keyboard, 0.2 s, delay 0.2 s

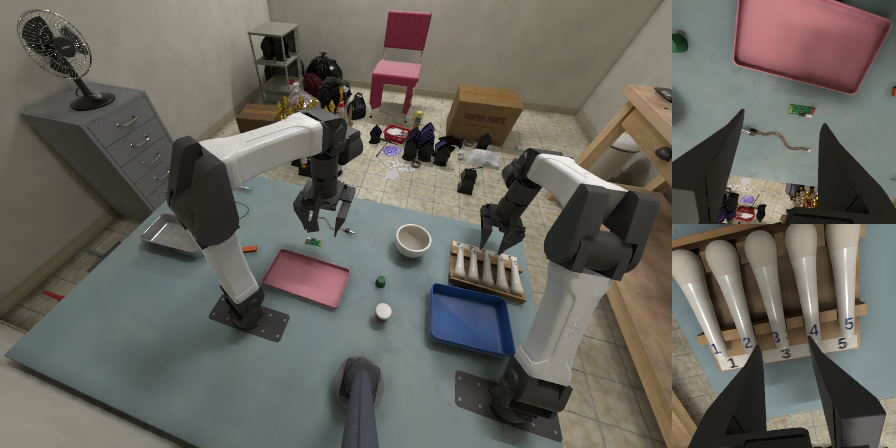R 433 583 392, -7 99 -13, -94 -3 34, 46. L -38 486 385, -1 100 -2, -96 -1 28, 75. Camera 641, 0 77 64, 100 0 0

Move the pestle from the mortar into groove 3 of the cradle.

R> a2 r17 s9 z28
